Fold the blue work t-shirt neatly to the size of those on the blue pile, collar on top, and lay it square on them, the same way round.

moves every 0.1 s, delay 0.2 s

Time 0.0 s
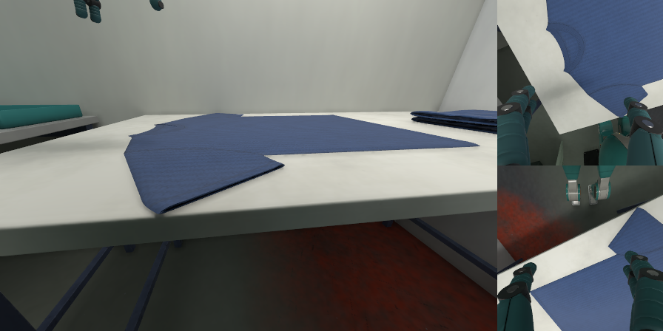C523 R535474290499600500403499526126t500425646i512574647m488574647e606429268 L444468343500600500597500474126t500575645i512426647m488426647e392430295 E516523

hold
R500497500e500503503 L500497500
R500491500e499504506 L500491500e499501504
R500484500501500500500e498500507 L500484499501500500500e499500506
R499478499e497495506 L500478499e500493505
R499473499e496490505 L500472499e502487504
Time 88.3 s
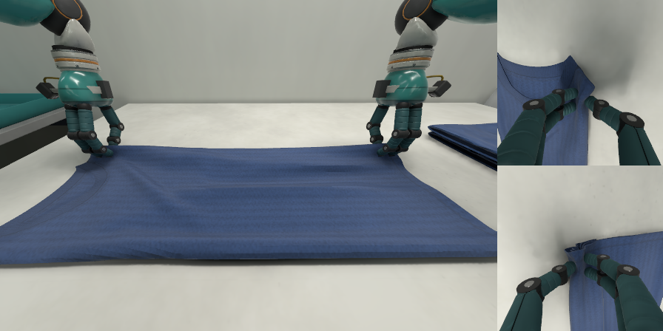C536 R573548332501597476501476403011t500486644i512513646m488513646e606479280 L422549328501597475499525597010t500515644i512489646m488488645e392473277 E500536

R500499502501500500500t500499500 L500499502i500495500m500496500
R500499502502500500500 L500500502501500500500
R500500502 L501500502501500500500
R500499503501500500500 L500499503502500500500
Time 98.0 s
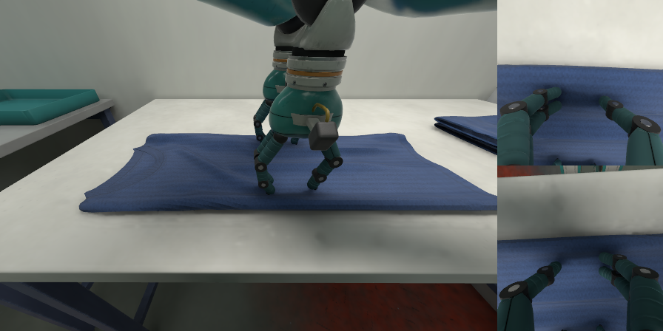C536 R518548304499600499400499499055t500463645i512536647m488535646e591484288 L517550343500600500600500501055t500537646i512464646m488465646e467478290 E500536

Li500500501
hold
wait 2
R500501500 L500501500
R500502500 L500502500
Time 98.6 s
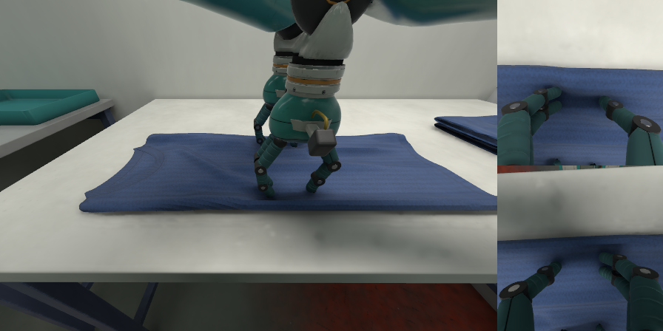C536 R518550304498600499400498499055t500463645i512536647m488535646e591485287 L517552343500600500600500501055t500537646i512464647m488465646e468479289 E500536

R500502500
R500502500
R500502500 L500501500
R500502500 L500502500
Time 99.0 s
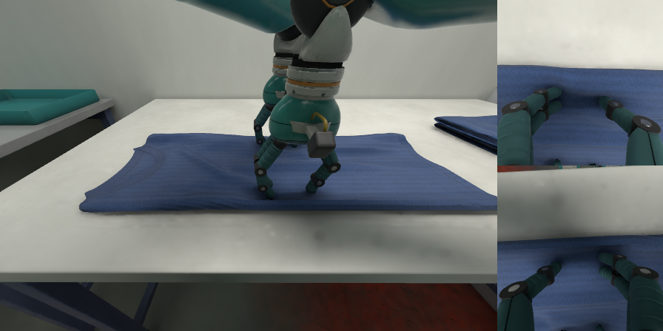C536 R518551304498600499400498499055t500463645i512536647m488535646e591485287 L517552343499600500600501501055t500537646i512465647m488465646e468480289 E500536

R500502500
hold
L500502500
R500502500
Ri500500499 L500502500500500500500i500500499m500500501
hold
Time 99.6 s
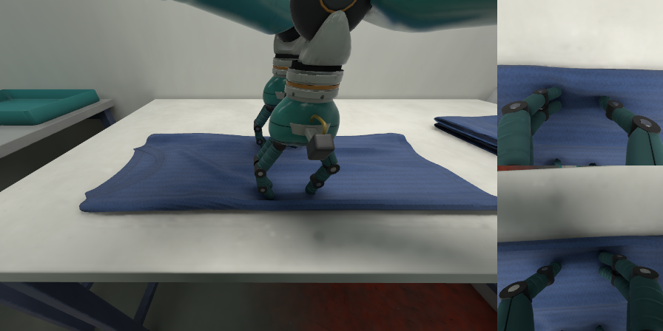C536 R517551304498600499400498499055t500463645i512535647m488535646e591485287 L517553343499600500600501501055t500537646i512465647m488465646e468480289 E500536

hold
Rm500501501
R500501499 L500502499t500499499
R500501496i500500501 L500502497i500500501
R501502495 L500502495
R501502494 L500502493
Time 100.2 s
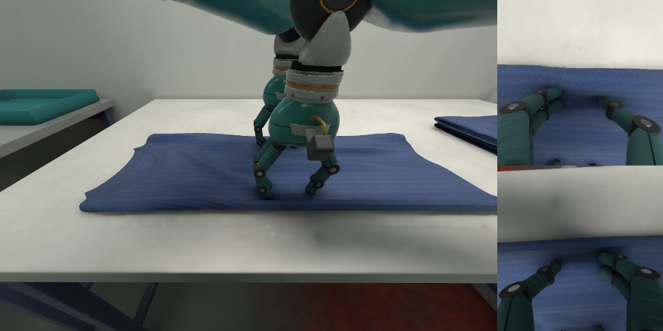C536 R517551304498600500400498499055t500463645i512535646m488535647e591485287 L517553343499600500600501501055t500536645i512465646m488465647e468480289 E500536

R501502493 L500502493
R501502493 L500502494t500501501
R501502494 L500502494i500499501
R500502494m500501500 L500502493t500501501
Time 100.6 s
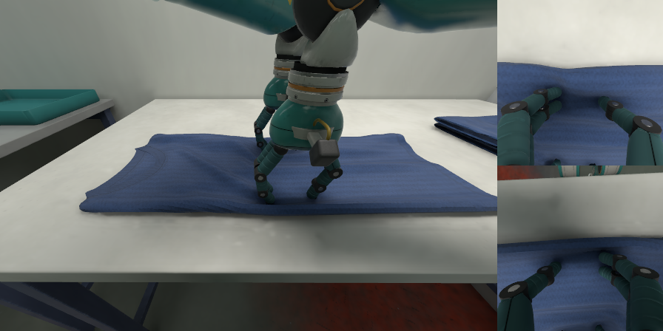C536 R517551302498600500400498499055t500463645i512536647m488535647e592486287 L517553341499600500600501501054t500536645i512465646m488465647e465480290 E500536

R500502493 L500502494m500500499
R500502493 L500502494t500501500
R501501493 L500502493
R501502493 L500502493m500499500
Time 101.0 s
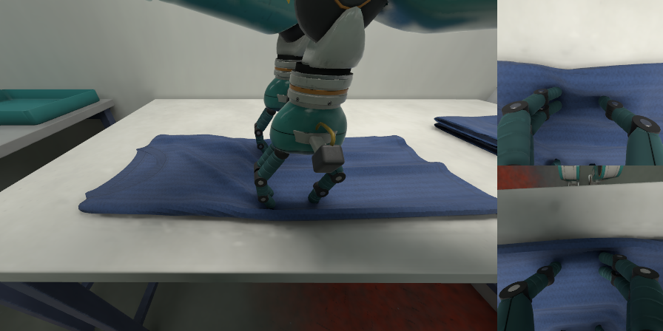C536 R517552299498600500400498499055t500463645i512535647m488535647e592486287 L517553338499600500600501501054t500536646i512465647m488465646e462480291 E500536

R501502494 L499502494
R500502494 L499502494i500498500
R500502493 L500502494m500499501
R500502492 L500502494
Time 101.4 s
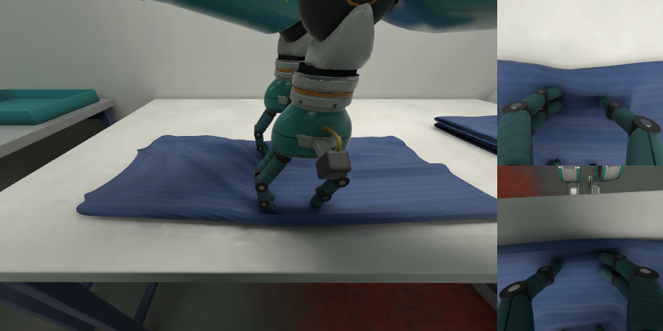C536 R518551297498600500400498499055t500463645i512536647m488536647e593486286 L517553336499600501600501501055t500537646i512465647m488465646e459480292 E500536

R501502493 L500502493
R501502493 L500502493
R500502493 L500502494
R500502493 L499503494
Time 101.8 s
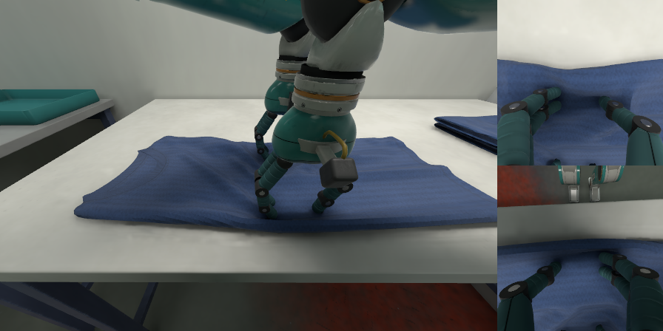C536 R518551294498600500400498499055t500463645i512536647m488536647e593487286 L517553333499600501600501501055t500537646i512464647m488464647e457480292 E500536

L499503495t500501500
hold
R501502498
Lm500501500
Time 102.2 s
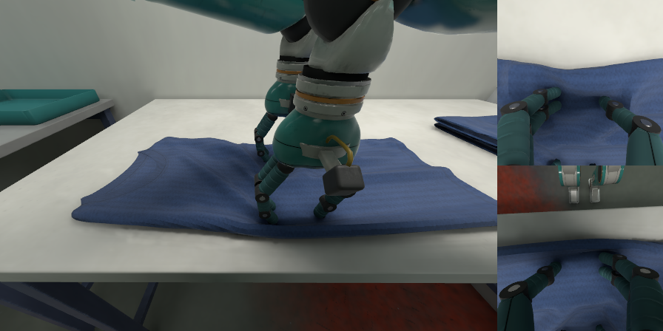C536 R517552292498600500400498499055t500463645i512535647m488536647e593487286 L517553331499600501600501501055t500537645i512464646m488464647e456480292 E500536

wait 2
Rt500505500i500495500m500495500 Lt500495500i500504500m500505500
Li500505500
R500503499t500505500i500495500m500495500 Lt500495500m500505500
Rt500505500i500495500m500495500 L500504500t500495500i500505500m500505500
